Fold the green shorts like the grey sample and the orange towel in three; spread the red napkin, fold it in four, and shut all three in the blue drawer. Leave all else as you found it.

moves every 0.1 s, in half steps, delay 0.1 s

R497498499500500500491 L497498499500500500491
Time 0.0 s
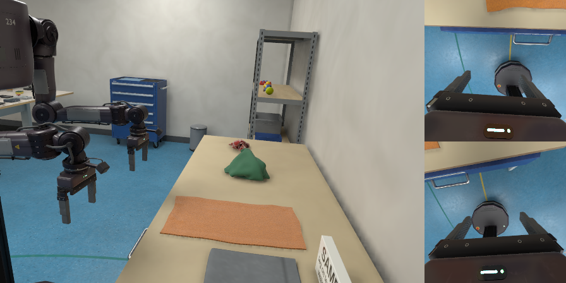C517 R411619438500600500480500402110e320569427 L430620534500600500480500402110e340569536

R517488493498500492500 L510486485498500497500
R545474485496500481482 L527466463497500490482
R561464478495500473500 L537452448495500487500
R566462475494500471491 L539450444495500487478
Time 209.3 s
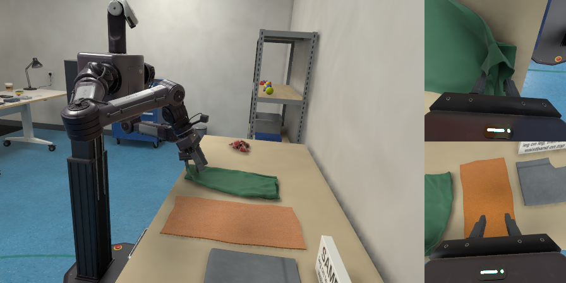C517 R499599488551585492484500401043e416551441 L486653597519598498403520514038e396602637

hold
hold
L501502502499500498495
hold
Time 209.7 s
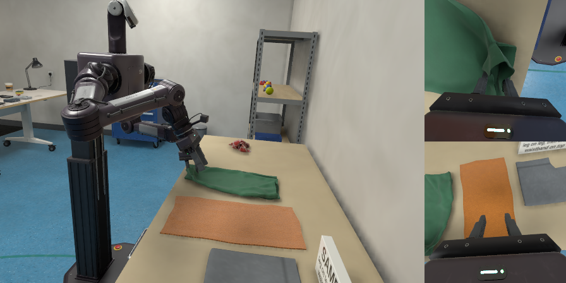C517 R500599488551585492484500401043e416551441 L486653597519598497403520514028e396602637

L503502501500500500495
hold
L504502502500500500495
L504504502
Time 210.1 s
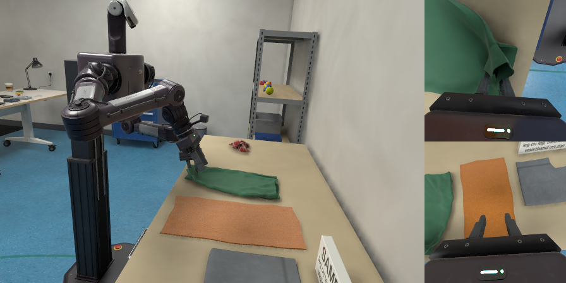C517 R500599488551585492484500401043e416551441 L487653597520598497403520514019e396603636

L503504501500500500495
L503504501
L504504502500500500495
L504504502
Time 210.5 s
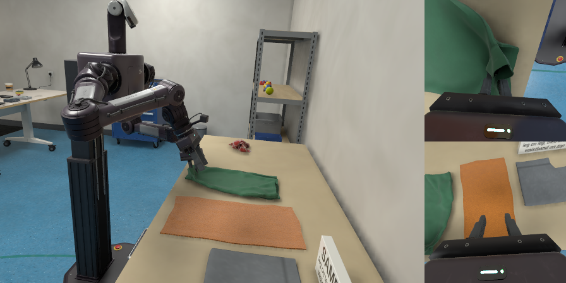C517 R499599488551585492484500401043e416551441 L488654596520598497403520514010e397603636

L504504502500498500497
L505504501
L505506501
L504506502
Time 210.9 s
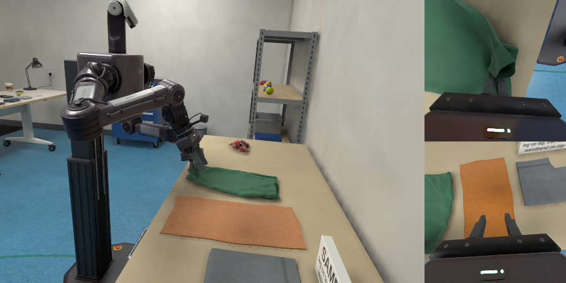C517 R499599488551585492484500401043e416551441 L489653596520598498403520513007e398603635

L504506502
L505506501
hold
hold
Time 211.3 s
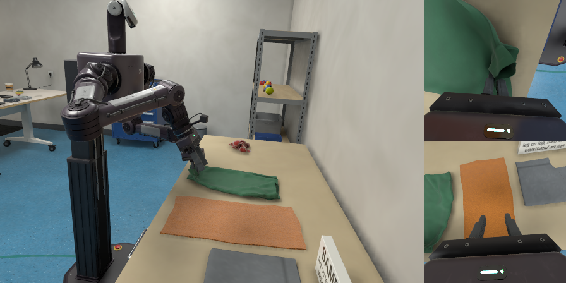C517 R499599488551585492484500401043e416551441 L490653596520598498403520513007e398604635

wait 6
L499504503
L499500503
L502494503
L504488502500500500490
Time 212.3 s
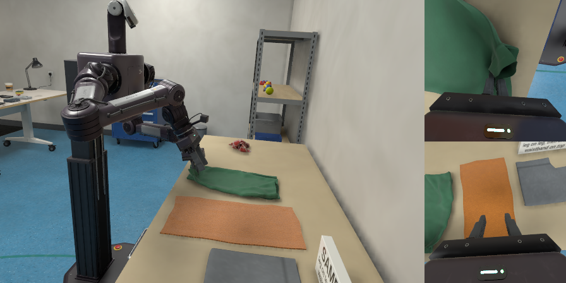C517 R500599488551585492484500401043e416551441 L490653596520598498403520513006e399604635

L507476500
L510464501
L512456500
L513454499
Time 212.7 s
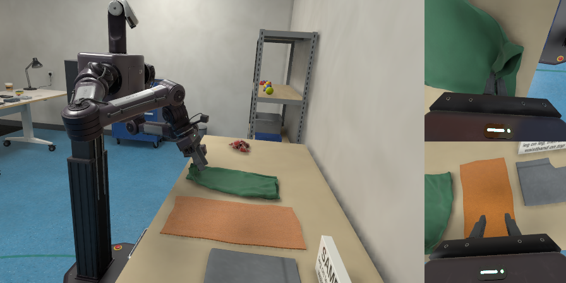C517 R500599488551585492484500401043e416551441 L492647596520598498403520513003e402604637

L509470499
hold
hold
hold
hold
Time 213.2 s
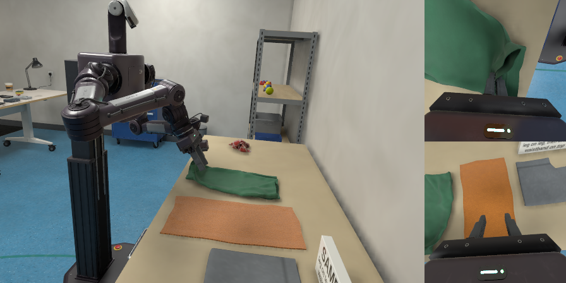C517 R500599488551585492484500401043e416551441 L494642596520598498403520513003e406604639

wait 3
L500500496 B499503500
L500500488 B499506501
L500498484 B498508502
L502498480 B498510502
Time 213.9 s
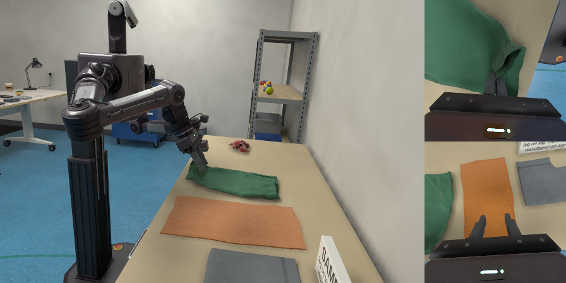C517 R499599489551585492484500401043e416551442 L494642595520598498403520513003e407604640

L502498476499502498500 B497512502
L500500472 B497513502
L501500469500502500500 B497514503
L501498469 B497514503
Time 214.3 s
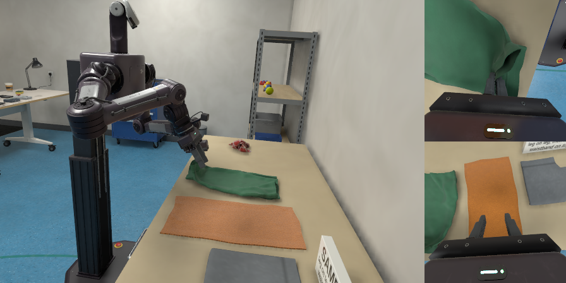C517 R500599495551585492485500401043e416551447 L494642595520598498403520514003e410604646

L503498473 B497513502
L501500474 B497512502
L499498475 B497510502
L501498481 B498508502
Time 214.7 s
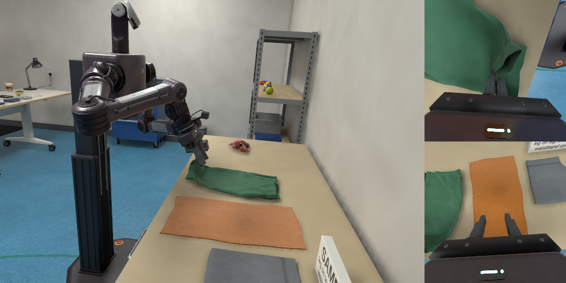C517 R500599502552585492486500401043e417551454 L494642596520598498403520513003e414605651

L500498488 B499506501
L500498493 B499504501
hold
hold
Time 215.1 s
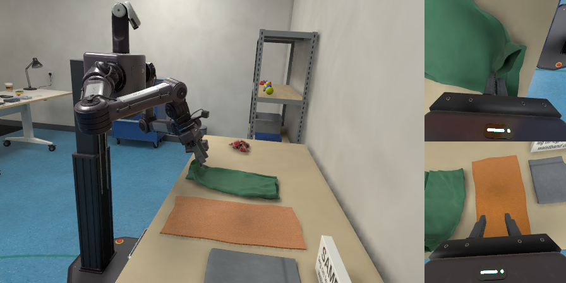C517 R500599506552585493486500401043e417551457 L494642596520598498403520513003e416605653

hold
hold
hold
hold
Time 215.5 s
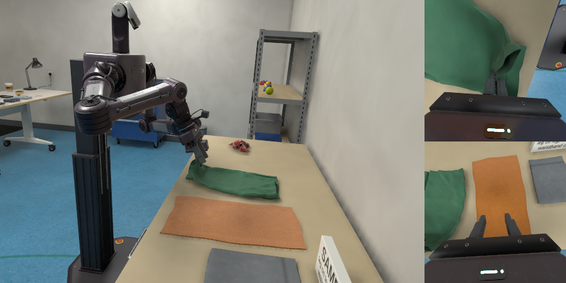C517 R500599505552585493486500401043e417551457 L494642596520598498403520513003e416605653

R502502511499498498500
R506508526500492496500
R511516549502486492500
R515524573505482488500
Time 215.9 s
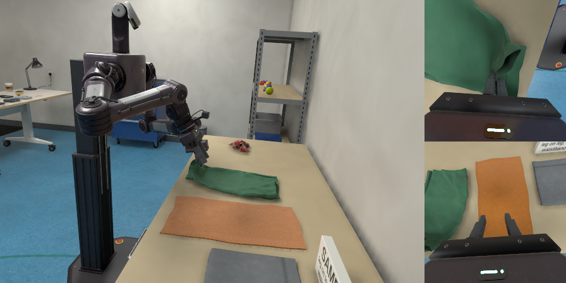C517 R501600509554584495490500400043e417552457 L494642596520598498403520513003e416605653

R514530591504480484500e507554524
R511530605505480481500e504564530
R502528610505484481500e500566532
R493526606506490483500e495570538
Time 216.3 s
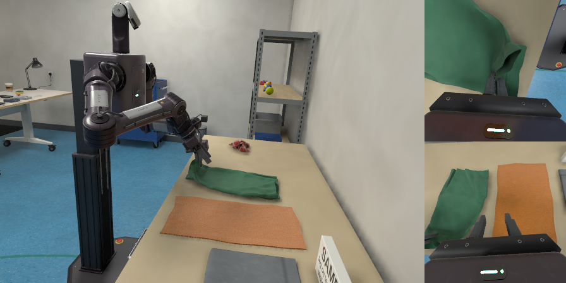C517 R504607530564577506505504400043e419562462 L494642596520598498403520513003e416605653

R480524600506498487500e483576542
R467524586505504492500e473576548
R455526570502510499500e465572551
R445530553501514509500e459564552
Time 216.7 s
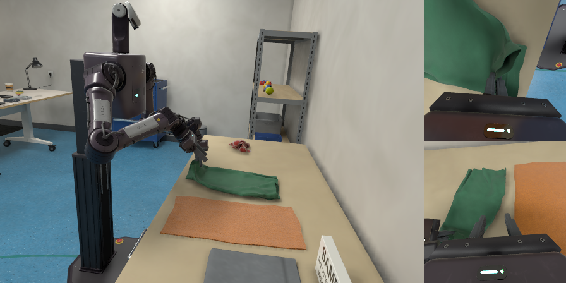C517 R499613550569572509505507400043e416579471 L494642596520598498403520513003e416605653

R436532538498516517500e456556551
R430532527499514522500e457546549
R429532521499514526500e456540547
R434526518499512526500e460532542
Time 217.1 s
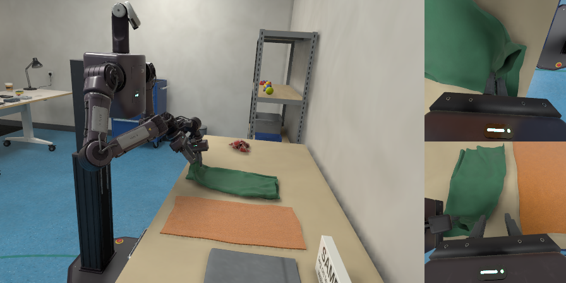C517 R485621558558581501493506400043e406592483 L494642596520598498403520513003e416605653

R442522516500508523500e466524534
R455514510501504518500e475516524
R474508506502502511500e483510515
Re495504508
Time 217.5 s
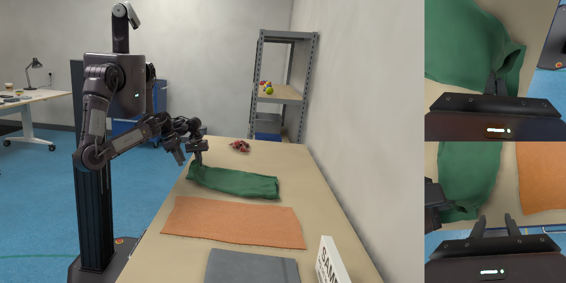C517 R474625561544590499487505401043e398597490 L494642596520598498403520513003e416605653

R497500499
hold
hold
R501512525500500500504 L517480497499500498500
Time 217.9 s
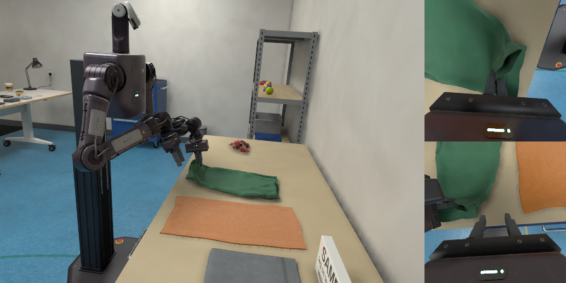C517 R473626561544590499487505401043e397597490 L494642596520598498403520513003e416605653

R501526548500500500507 L536462495499500494500
R503532556497500499500 L545458494499502494500
R504536558 L545460494499502494500
R503540556 L543462494
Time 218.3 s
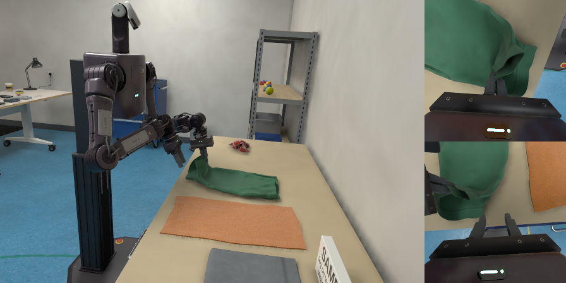C517 R474631570544590498486504401045e407597492 L502635595523597497404523514003e421605650

R501538553 L538464494
R500522532 L521478497499500498500
R499506510 L504492500
hold
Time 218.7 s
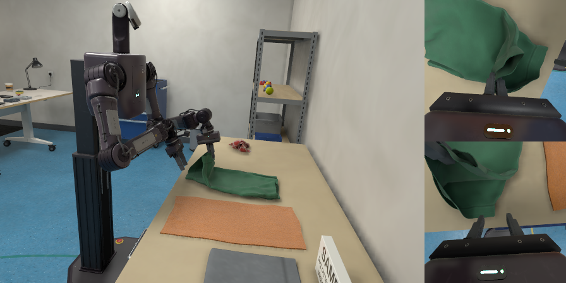C517 R475638579544590498486504401050e417598497 L509629594524597496404525513003e428605646

L497498499
hold
hold
hold
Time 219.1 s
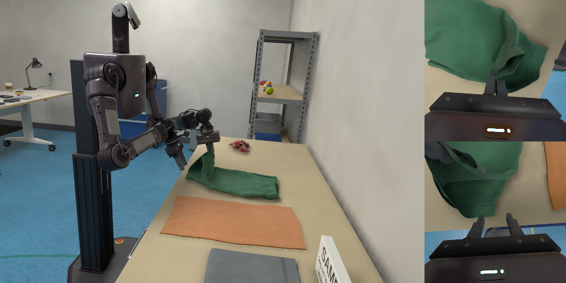C517 R475638579544590498486504401050e417598497 L509629594525597496404525513003e427605646

R499500498
hold
hold
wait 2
R508518505
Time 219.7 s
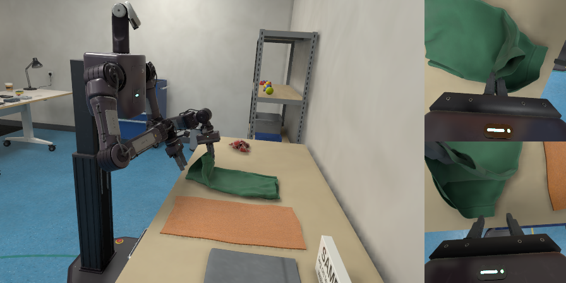C517 R475638579544590498486504401050e416598497 L509629594525597496404525513003e427605646

R517538506502502499500
R517540506
R510532506501500502500
R504526502
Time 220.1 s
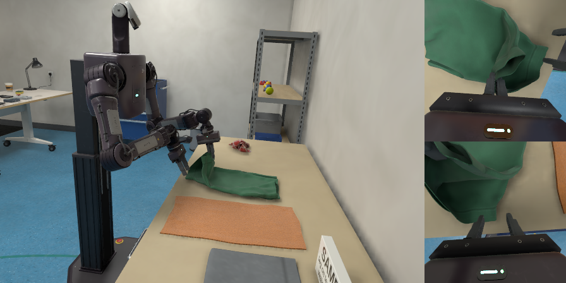C517 R479646580544590498486505401050e418598498 L509629594525597496404525513003e427605646

R501522502
R500520500
R500516500
R500512500
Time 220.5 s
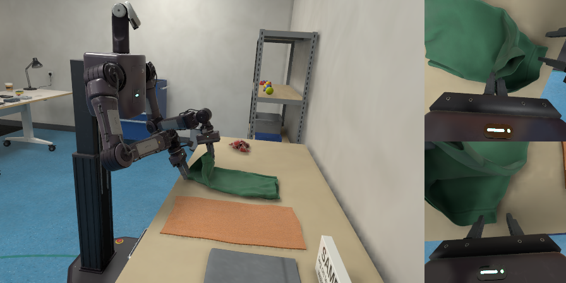C517 R479651580543590498486505401050e419598499 L509629594525597496404525513003e427605646

R498508501
R498504501
hold
hold
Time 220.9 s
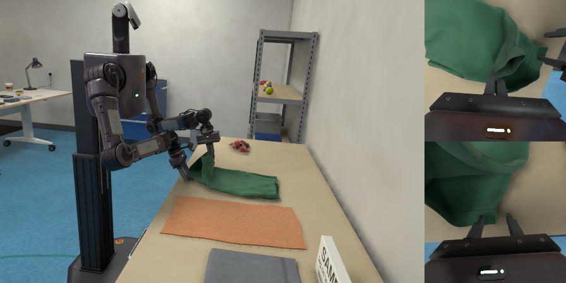C517 R480652580543590498486505401050e419598499 L509629594525597496404525513003e427605646

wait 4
R498502501
hold
R500500500500500500488
hold
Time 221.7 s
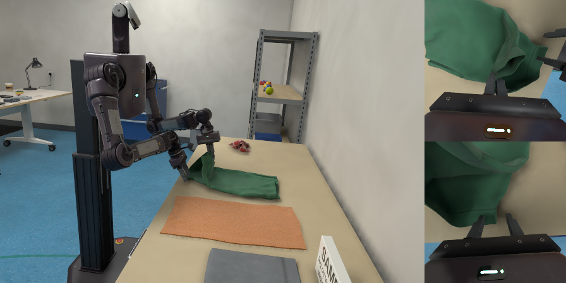C517 R480653581543590498486505401050e419598499 L509629594525597496404525513003e427605646

R497498499
hold
hold
hold
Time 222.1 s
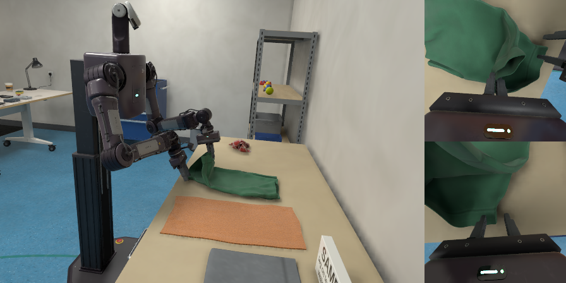C517 R480653580543590498486505401038e419598499 L509629594525597496404525513003e427605646

R498500501500500500487
hold
hold
R499500498
R500502500499500498488
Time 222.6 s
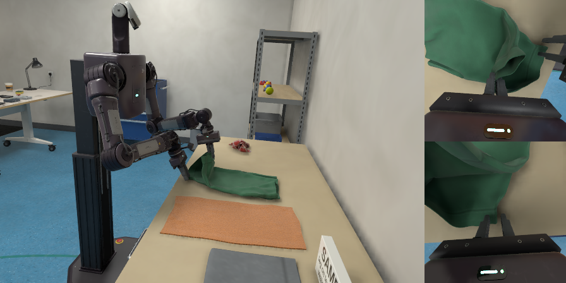C517 R480653581543590498486505401025e419598499 L509629594525597496404525513003e427605646

hold
R498498501502500499488
R497500499
hold
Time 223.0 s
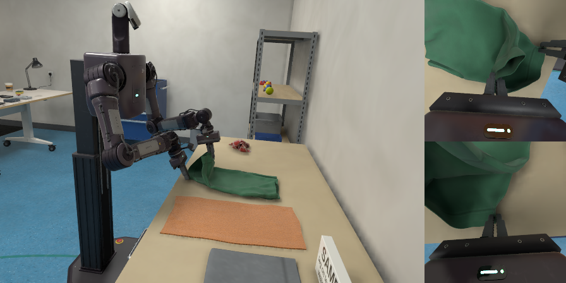C517 R480653581544590499486505401003e420597499 L509629594525597496404525513003e427605646

hold
R500502500
hold
hold
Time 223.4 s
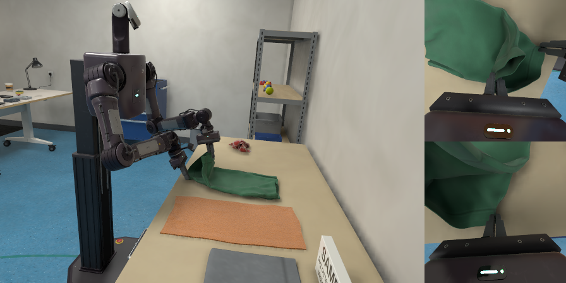C517 R480653580544590499486506401003e420597499 L509629594525597496404525513003e427605646

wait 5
R498500501
hold
R500498500
R497496499
R496492500
R496490500
R493488500
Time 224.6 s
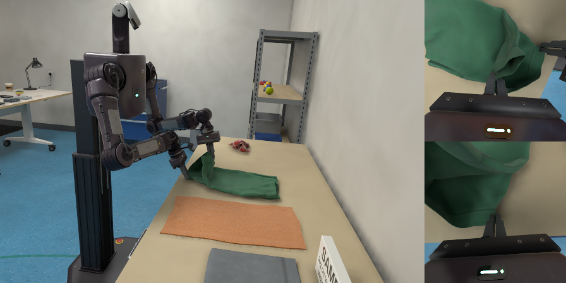C517 R480652581544590499486506401003e419598499 L509629594525597496404525513003e427605646

R489486502
R492490502
hold
hold
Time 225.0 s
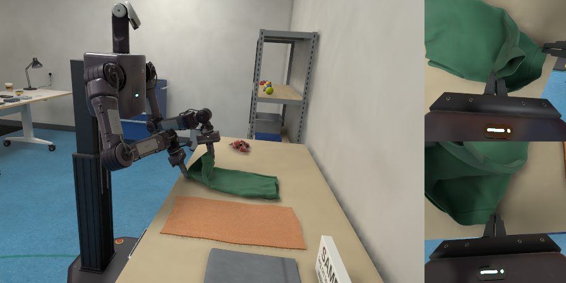C517 R478650581544590499486506401003e419597498 L509629594525597496404525513003e427605646

R499500498513500499500 L498500501501500502500
R498500497527500495500 L496500500
R496500493534500494500 L493500500501500502500
R497500495534500494500 L491502501
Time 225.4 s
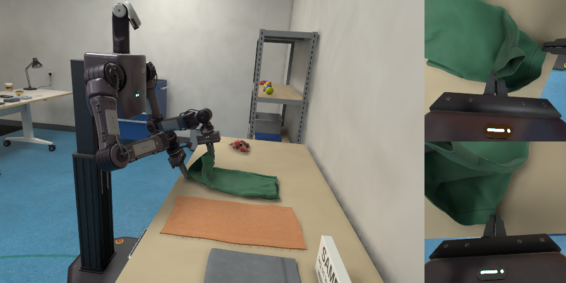C517 R479650581545589508486516402003e414597495 L509629594524597497404524514003e428605646

R498500497532500495500 L489504502499500503500
R499498498532500495500 L490506503499500503500
R497498499534500494500 L490508503501500502500
R498498501534500494500 L488508503501500502500
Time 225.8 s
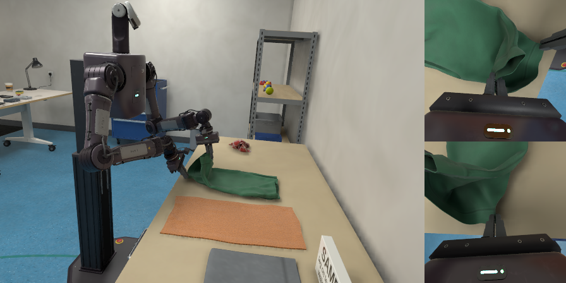C517 R478650580548583530487540409003e403596488 L507630594522598497403522514003e426605646

R499496503532500495500 L485508502499500503500
R498496504530500496500 L484508505
R497496502520500498500 L484512505501500502500
L481516504
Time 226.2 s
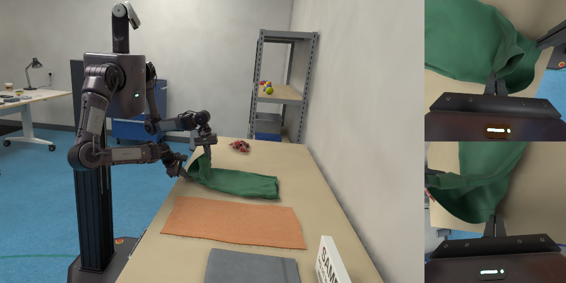C517 R478650580551571549489562422003e396593483 L504633595520598497403520514003e424605647

L477520504
L472524507
R498500501 L467530508
L464534505
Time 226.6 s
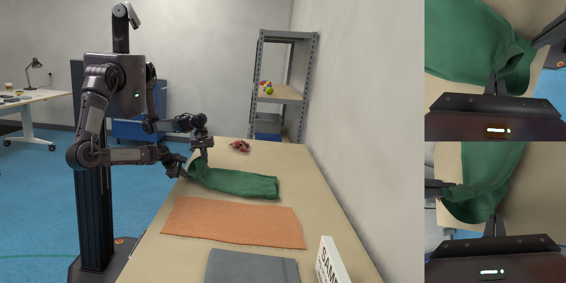C517 R478650580551570551489564424003e396592483 L499637596519598498403519514003e420605649

L462536506
R498498501502500499500 L460538507
L457542506
L460540507
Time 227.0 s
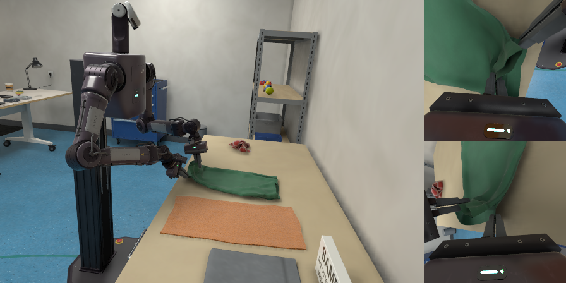C517 R478650580551569551489564424003e396592483 L491646597519598497403520514003e411605653

L474524506
hold
hold
hold
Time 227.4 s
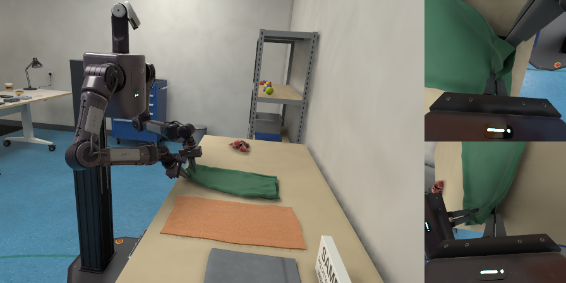C517 R478650580551569551489564424003e395592483 L486651598520598497403520514003e406604655

hold
B496500500
B483499500
L496498500 B467498500
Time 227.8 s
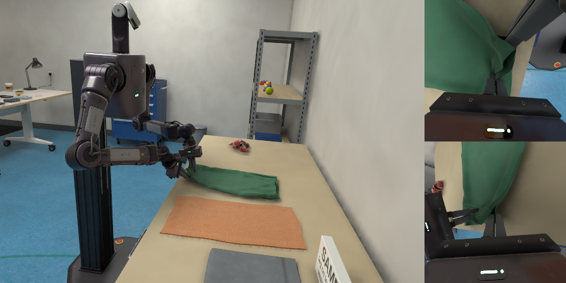C517 R478650580551569551489564424003e395592483 L486651598519598497403519514003e406604655

B457498500
B456498500
B464498500
B481499500
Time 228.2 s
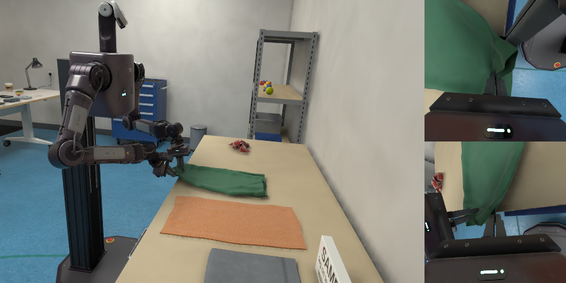C517 R460649581551569551489564424003e378592484 L468651599520598497403520514003e389604657

hold
hold
hold
hold
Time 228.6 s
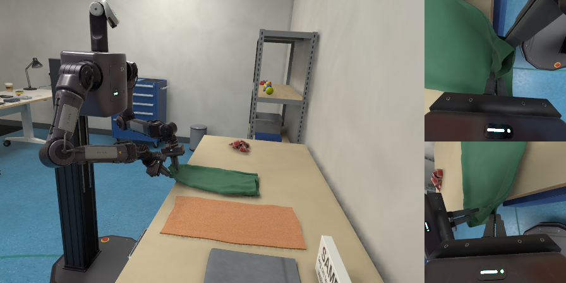C517 R457650582551569551489564424003e374592485 L464651600519598498403519514003e384605656

hold
hold
hold
hold
